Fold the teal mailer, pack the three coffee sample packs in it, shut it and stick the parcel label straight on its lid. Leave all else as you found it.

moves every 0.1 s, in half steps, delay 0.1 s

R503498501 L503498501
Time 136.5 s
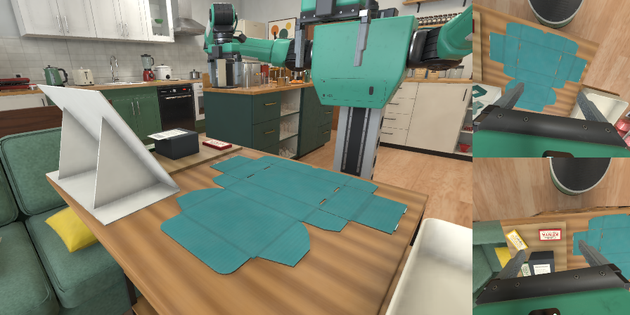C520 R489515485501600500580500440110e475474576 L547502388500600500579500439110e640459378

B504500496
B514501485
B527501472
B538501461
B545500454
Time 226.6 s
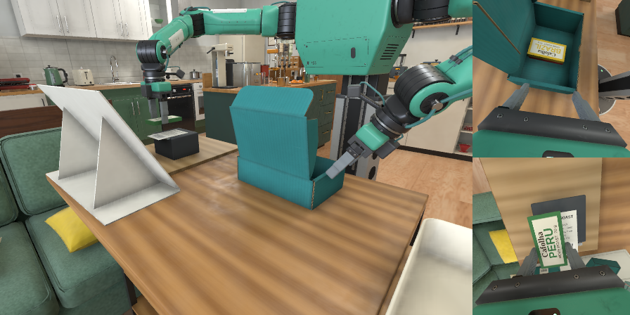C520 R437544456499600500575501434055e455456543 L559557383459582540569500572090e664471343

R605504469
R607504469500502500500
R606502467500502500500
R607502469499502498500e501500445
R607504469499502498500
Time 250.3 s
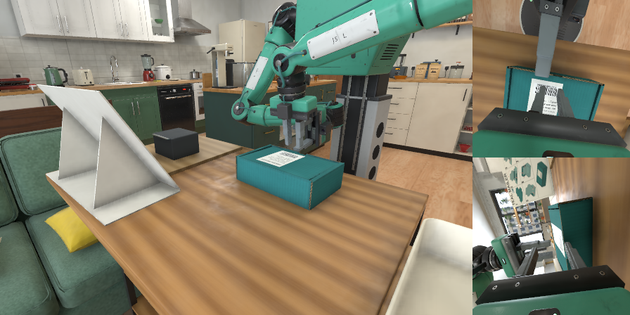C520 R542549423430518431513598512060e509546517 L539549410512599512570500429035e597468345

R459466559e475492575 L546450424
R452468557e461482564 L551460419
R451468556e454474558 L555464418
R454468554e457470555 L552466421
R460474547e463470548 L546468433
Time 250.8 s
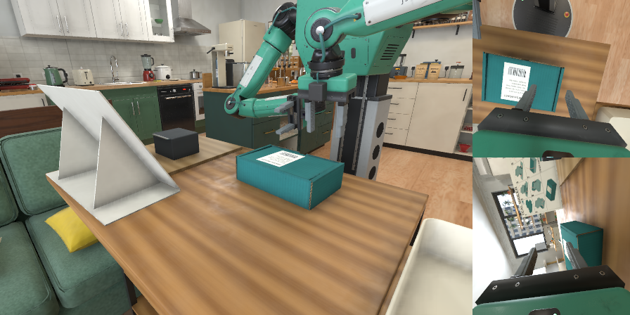C520 R530540438430517431513598512060e501543536 L552537388512599512570501429060e622459338

R467480537 L537474446
R481488522 L523486468499500498500
R495494509
hold
L499498503
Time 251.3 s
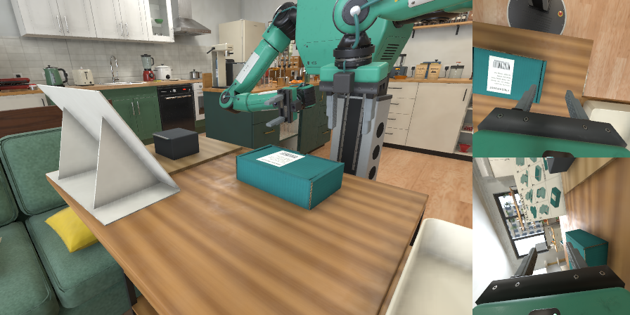C520 R524537444430517431513599512060e494538544 L559533378512599512570500429060e636456337

hold
hold
hold
L500498504
hold
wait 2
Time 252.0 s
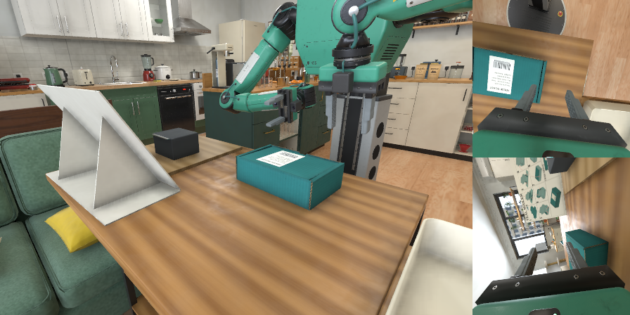C520 R524537444430517431513599512060e495538544 L559533379512599512570500429060e636456337

hold
hold
hold
hold
hold
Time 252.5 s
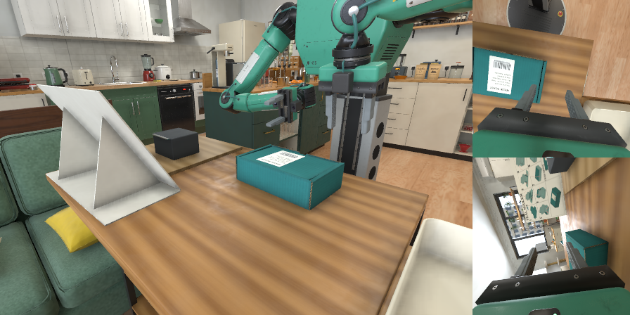C520 R525537444430517431513599512060e495538544 L559533379512599512570500429060e636456337

hold
hold
hold
hold
hold
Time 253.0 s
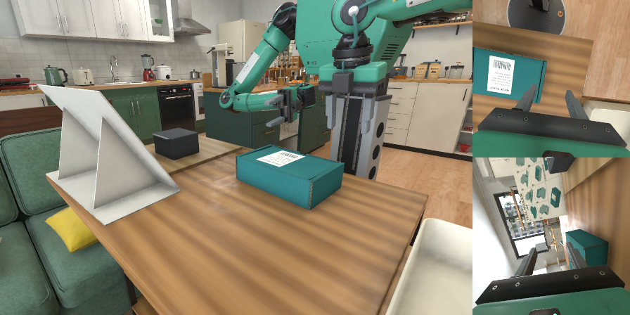C520 R524537444430517431513599512060e495538544 L559533379512599512570500429060e636456337

done
